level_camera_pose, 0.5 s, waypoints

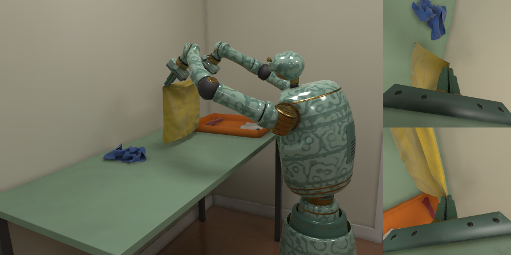R 39 193 1963, -59 71 39, -61 -70 37, 2. L -128 192 1691, -60 71 37, -61 -70 37, 2. Base. Camera 548, -1 24 97, 100 5 0
R510548741441571539439430537002 L468548673440571537439430537002 B500500500

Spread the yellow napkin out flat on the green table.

R506547744438568540442426535000 L464547675437567539443426535000
